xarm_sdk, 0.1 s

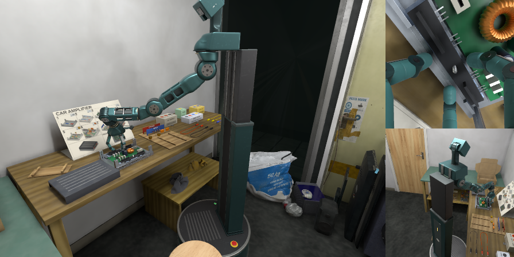R 588 -109 877, -3 3 -100, 39 92 1, 50, tips 0 -34 152, 29 17 152, -29 17 152. Base. Camera 389 1072 1422, -20 -91 -35, -98 22 0
arm.set_servo_cartesian([587.6, -108.8, 877.1, 179.2, -2.0, 157.3])
arm.set_gripper_position(290)
arm.move_thumb(0.0, -33.6, 152.3)
arm.move_index(28.7, 16.6, 152.2)
arm.move_middle(-29.2, 16.8, 152.2)
base.move(0.0, 0.0, 0.0)

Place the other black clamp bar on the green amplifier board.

arm.set_servo_cartesian([587.8, -109.3, 893.5, 179.3, -2.1, 157.3])
arm.set_gripper_position(292)
arm.move_thumb(0.0, -32.7, 152.3)
arm.move_index(27.8, 16.3, 152.3)
arm.move_middle(-29.6, 17.5, 152.5)
base.move(-0.3, 0.0, 0.0)
